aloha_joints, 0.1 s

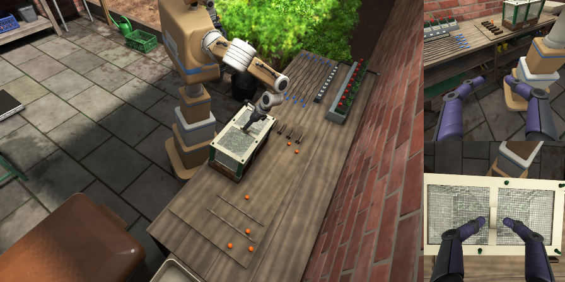R joints 31 124 -66 114 -60 33 59, 75 -537 267, -14 31 -94, 87 49 3, 31, tips 0 -24 146, 0 24 146. L joints 78 65 -100 71 -55 60 105, 369 339 239, 1 -86 -51, -100 -1 0, 38, tips 0 28 146, 0 -27 146. Torso joints 648. Base. Camera -433 -1109 1073, 29 54 -79, 90 -43 4
[1.353, 1.136, -1.752, 1.243, -0.952, 1.049, 1.835, 0.30, 0.000, 0.028, 0.146, 0.000, -0.027, 0.146, 0.540, 2.166, -1.160, 1.988, -1.043, 0.577, 1.025, 0.25, 0.000, -0.024, 0.146, 0.000, 0.024, 0.146, 0.648, 0.000, 0.000, 0.000]

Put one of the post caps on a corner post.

[1.354, 1.134, -1.753, 1.240, -0.952, 1.049, 1.835, 0.31, 0.000, 0.028, 0.146, 0.000, -0.028, 0.147, 0.529, 2.153, -1.053, 1.935, -1.050, 0.588, 1.003, 0.27, 0.000, -0.026, 0.146, 0.000, 0.025, 0.146, 0.648, 0.000, 0.000, 0.000]
